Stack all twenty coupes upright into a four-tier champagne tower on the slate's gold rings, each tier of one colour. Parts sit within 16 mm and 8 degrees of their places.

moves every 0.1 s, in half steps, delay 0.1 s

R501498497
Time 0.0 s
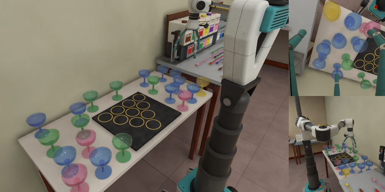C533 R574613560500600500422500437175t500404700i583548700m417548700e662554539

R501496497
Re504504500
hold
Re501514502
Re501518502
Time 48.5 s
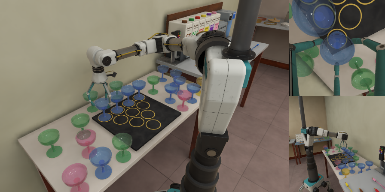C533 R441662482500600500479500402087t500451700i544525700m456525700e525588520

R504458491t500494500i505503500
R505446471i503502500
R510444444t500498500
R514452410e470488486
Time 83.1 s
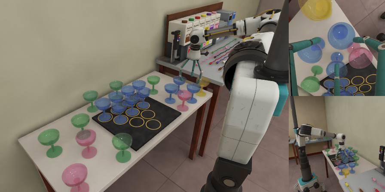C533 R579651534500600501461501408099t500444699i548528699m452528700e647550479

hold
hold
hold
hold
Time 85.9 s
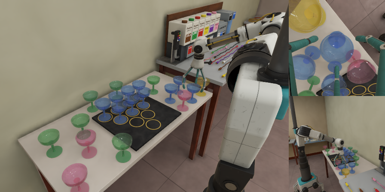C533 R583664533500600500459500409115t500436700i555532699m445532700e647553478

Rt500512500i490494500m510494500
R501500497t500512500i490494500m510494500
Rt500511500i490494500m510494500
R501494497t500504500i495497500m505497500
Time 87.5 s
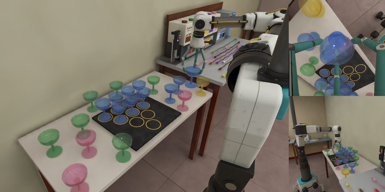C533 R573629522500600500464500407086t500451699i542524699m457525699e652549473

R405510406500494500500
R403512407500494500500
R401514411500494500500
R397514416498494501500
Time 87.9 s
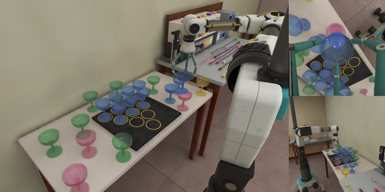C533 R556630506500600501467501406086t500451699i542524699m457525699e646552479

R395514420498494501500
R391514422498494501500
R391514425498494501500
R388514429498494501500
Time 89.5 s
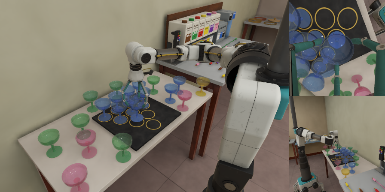C533 R490655471500600500479500402085t500451699i542524699m457525699e578590493

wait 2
Ri495496500m505496500
R502496499
R502508499
R501520497e503502501
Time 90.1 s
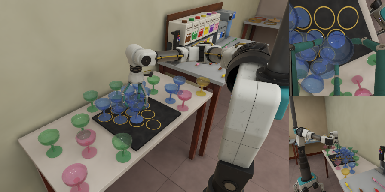C533 R490656471500600500479500402085t500451699i542524699m457524700e579591493

R501528497
R501526497
R502516499
hold
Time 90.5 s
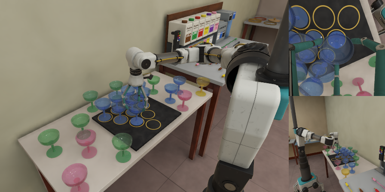C533 R490660471500600500479500402085t500451699i542524699m457524700e579592493

R501498497
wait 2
R501500497t500502500i498498500m503498500
Rt500501500i500500501m501500500
Rt500499500i501501500m499501500
Rt500498500i501501500m498501500
R502496496t500497500i502501500m498501500
R501490497t500497500i503501500m497501500
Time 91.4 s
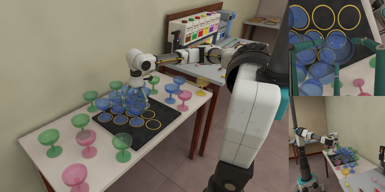C533 R490662471500600500479500402088t500450699i543525700m456525700e579592493

R502474499t500495500i505503500m496502500
R504458502
R520450516500504500500m498502500
R537450536500508500500
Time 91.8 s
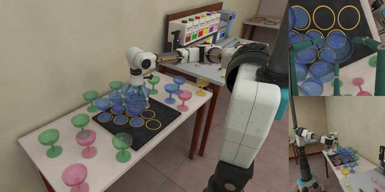C533 R490660472500600500479500402096t500445699i547527700m453527700e579591493

R561458563500516500500
R579468583500524500500
R591482594500532500500
R593490597500536500500
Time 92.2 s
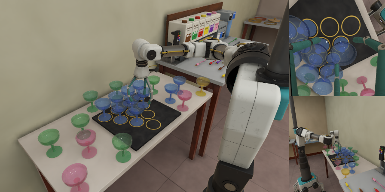C533 R499652481499600500471500404099t500444699i548528700m452528700e590585495

R593496597500538500500
R594498599501538497500
R594500599501538497500
R594502599502540499500
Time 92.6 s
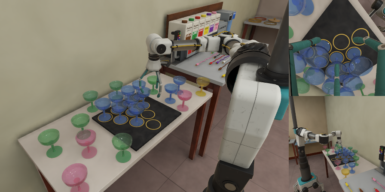C533 R515651498499600500450499413099t500444699i548528700m452528700e607578495

R594502599500538500500
R593502597500536500500
R589504595500532500500
R584508587502528499500
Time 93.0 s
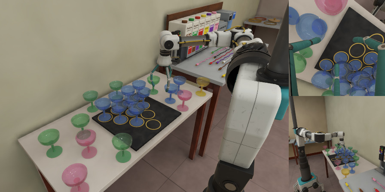C533 R531652516500600499432499427099t500444699i548528700m452528700e620571492

R568510570502520499500
R551510550
R529508527
R512502511503502501500
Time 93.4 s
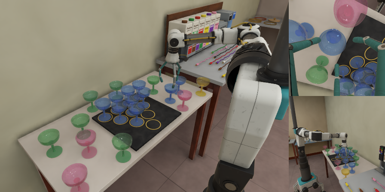C533 R544654530500600499423500437099t500444699i548528700m452528700e626567490

R504498502
hold
R501498497500500500500
hold
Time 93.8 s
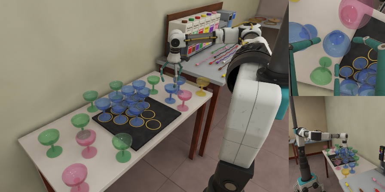C533 R545655532500600500422500437099t500444699i548528700m452528700e627566490

hold
R500506496t500497500i502502500m497501500
R500518496t500492500i507504500m493504500
R500532496
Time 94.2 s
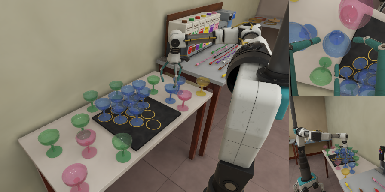C533 R545656531500600500422500437102t500442699i549529700m450528700e627566490

R501538497
R501538497
R502532499
R501520497
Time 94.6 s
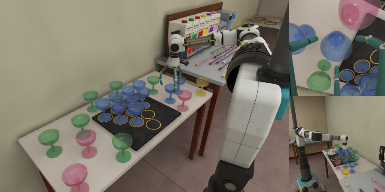C533 R545662531500600500422500437114t500436699i555532700m445532700e626568491

hold
hold
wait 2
R501498497t500506500i496498500m504498500
R501500497t500512500i491495500m509495500
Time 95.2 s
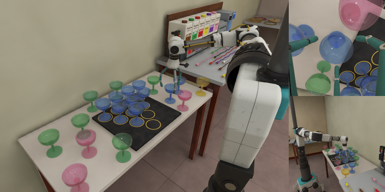C533 R545664531500600500422500437114t500436699i555532700m445532700e625568491

R501502497t500512500i490494500m510494500
Rt500512500i490494500m510494500
Rt500505500i491495500m509495500
R501492497t500505500i496498500m504498500
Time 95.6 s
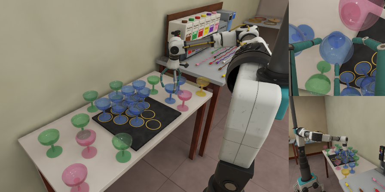C533 R545665531500600500422500437090t500449699i545526700m455526700e625569491

R500476496t500503500
R495460492t500506499i493496499m507496499
R481452474500502500500
R466454453500506500500m507495499
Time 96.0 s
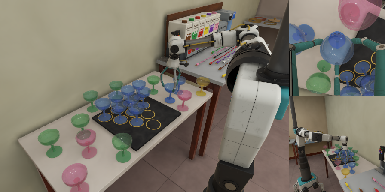C533 R545663531500600500422500437086t500452699i543525700m457525700e626568491

R450462425500512500500t500505500
R441470403500518500500
R445478383500522500500
R453484374500524500500
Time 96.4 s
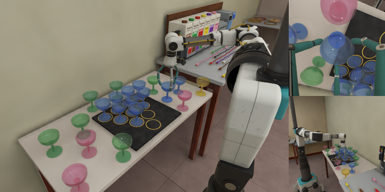C533 R537656521500600500419500442086t500452699i543525700m457525700e624569491

R459486372500526500500
R456490374498526501500e472516508
R445492395498524501500e455522512
R431496418498522501500
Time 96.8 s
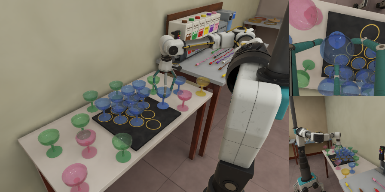C533 R529654499500600501411500455086t500452699i543525700m457525700e620572492

R416500449499520498500
R408504475499516498500
R415506497500512500500
R435508506
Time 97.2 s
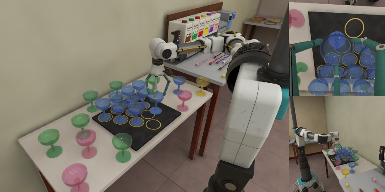C533 R518654489500600500406500465086t500452699i543525700m457525700e607579495

R463504505
R484502501
hold
hold
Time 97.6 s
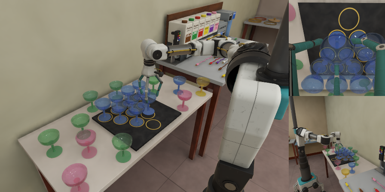C533 R507656490500600500405500469086t500452699i543525700m457525700e598583495

hold
R503508498500502500500
R504520500
R504528500
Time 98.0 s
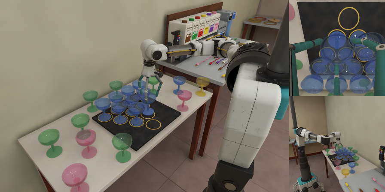C533 R506656490500600500405500469086t500452699i543525700m457525700e598583495

R502526499
R500516496
hold
hold
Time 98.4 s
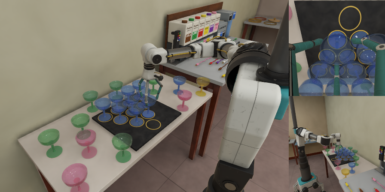C533 R507662490500600500405500470086t500452699i543525700m457525700e599585495

Ri494495499m508497499
hold
R502498499t500504500i496496500m506497500
Rt500501500i498499500m501499500
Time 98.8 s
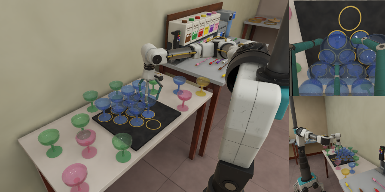C533 R507662490500600500405500470085t500452699i543524699m458525699e599585495

Rt500499500i499501500m499500500
R501498497t500499500i500501500m498500500
Rt500498500i501501500m498501500
R501494497t500497500i502501500m497501500
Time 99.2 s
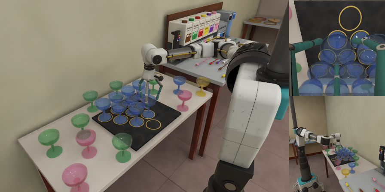C533 R507662490500600500405500470088t500450699i544525700m456525700e599585495

R501490497t500494500i504503500m495503500
R501476497m496502500
R504462502m498501500
R516452518
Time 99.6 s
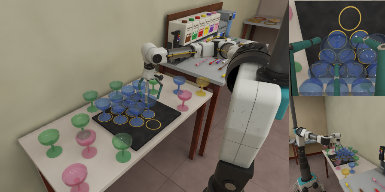C533 R507660490500600500405500470098t500444699i548528700m451528700e599585495

R533452536
R553460561
R569470582
R579480594
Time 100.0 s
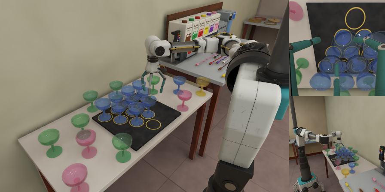C533 R513653498500600500405500470099t500444699i548528700m451528700e604580495

R583488601
R583494601
R583498601
R583500601
